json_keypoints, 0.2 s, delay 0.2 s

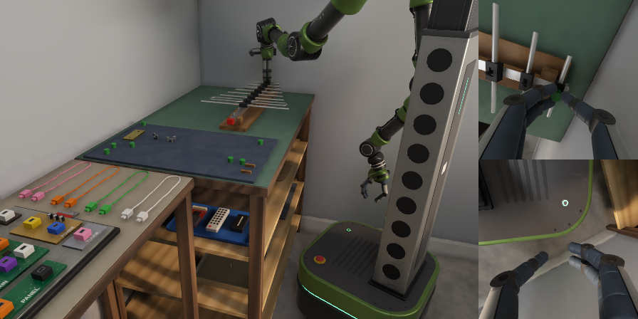R 103 -221 415, 12 0 -99, 99 0 12, 30, tips 0 -24 146, 12 23 147, -12 23 147. L 662 -160 881, -5 1 -100, 58 -82 -4, 5, tips 0 11 145, 12 -10 146, -12 -11 146. Base. Camera -360 1245 1260, 59 -69 -42, -76 -65 0
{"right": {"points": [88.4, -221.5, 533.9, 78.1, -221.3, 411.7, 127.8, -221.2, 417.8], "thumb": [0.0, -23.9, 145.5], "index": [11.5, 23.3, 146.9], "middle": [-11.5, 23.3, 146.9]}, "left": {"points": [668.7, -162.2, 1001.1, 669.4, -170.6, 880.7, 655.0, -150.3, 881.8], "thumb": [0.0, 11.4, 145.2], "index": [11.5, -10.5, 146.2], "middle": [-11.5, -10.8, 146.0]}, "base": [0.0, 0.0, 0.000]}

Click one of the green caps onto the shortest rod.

{"right": {"points": [88.5, -221.5, 533.9, 78.2, -221.3, 411.7, 127.8, -221.2, 417.8], "thumb": [0.0, -24.4, 146.2]}, "left": {"points": [668.8, -161.8, 1000.8, 670.5, -171.7, 880.4, 653.9, -148.1, 881.7], "thumb": [0.0, 13.8, 145.3], "index": [11.5, -12.9, 146.5], "middle": [-11.5, -13.2, 146.4]}}
